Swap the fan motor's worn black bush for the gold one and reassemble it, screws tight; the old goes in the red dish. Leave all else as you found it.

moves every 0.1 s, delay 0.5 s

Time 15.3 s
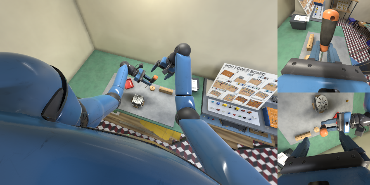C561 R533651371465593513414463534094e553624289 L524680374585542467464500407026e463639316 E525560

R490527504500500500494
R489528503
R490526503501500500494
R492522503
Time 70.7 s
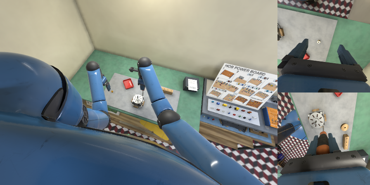C561 R508675361500600500537500593030e532624285 L430690369500600500406500533094e450649294 E525560

R500503500500475500500
R499503499500451500500
R499503499500444500500
R499503499500442500500
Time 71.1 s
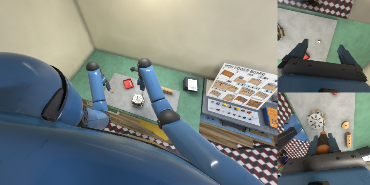C561 R508676361500600500541500591030e532624286 L430690369500600500406500533094e450649294 E525560

R500503499500442500500
R500503498500442500500
R500503498500442500500
R500503499500442500500
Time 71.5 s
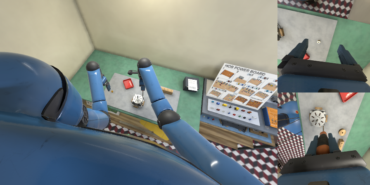C561 R507676361500600500496500600030e532624286 L430690369500600500406500533094e450649294 E525560

R501503499500442500500
R501503499500442500500
R501503499500442500500
R501503499500442500500
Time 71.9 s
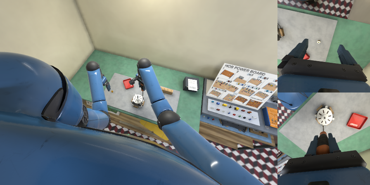C561 R507676360500600500421500561030e532624285 L430690369500600500406500533094e450649294 E525560

R502503500500442500500
R502503500500442500500
R502503500500441500500
R501503500500442500500
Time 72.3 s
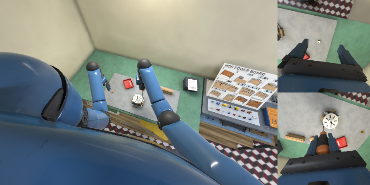C561 R507676360500600500402500479030e532625285 L430690369500600500406500533094e450649294 E525560

R501503501500442500500
R501503501500442500500
R501503501500442501500
R501503501500442501500
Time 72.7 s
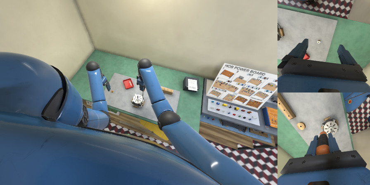C561 R508676360500600500453500412030e533625285 L430690369500600500406500533094e450649294 E525560

R500503501500442500500
R500503501500446500500
R500499500500466500500
R500495500500492500500
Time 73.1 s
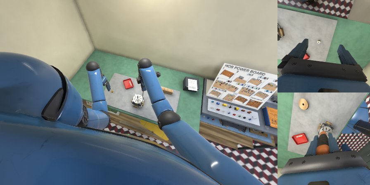C561 R508676360500600500538500408030e533625285 L430690369500600500406500533094e450649294 E525560

R500494499500521500500
R500496499500545500500
R500499498500555500500
R499499498500557500500
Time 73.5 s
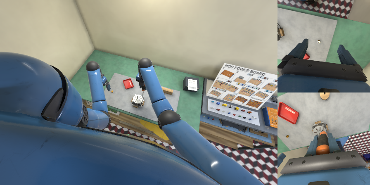C561 R508676361500600500593500462030e533624285 L430690369500600500406500533094e450649294 E525560

R499499498500557500500
R499499499500556500500
R499500499500556500500
R499500499500557500500
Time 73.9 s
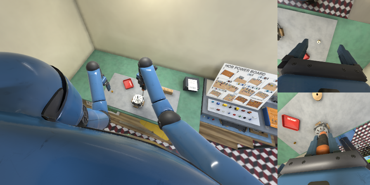C561 R508674360500600500569500428030e533625285 L430690369500600500406500533094e450649294 E525560

R499500499500557499500
R498500500500557499500
R498499500500557500500
R499499501501557500500
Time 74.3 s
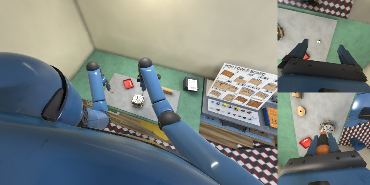C561 R508674360500600500490500401030e533625284 L430690369500600500406500533094e450649294 E525560

R500499501501557500500
R499500501500557500500
R500499501500557500500
R500499501501557500500
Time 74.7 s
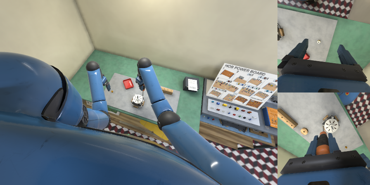C561 R507674360500600500417500444030e532625285 L430690369500600500406500533094e450649294 E525560

R500499501501556500500
R500500501500556500500
R501499501500557500500
R501499501500557500500
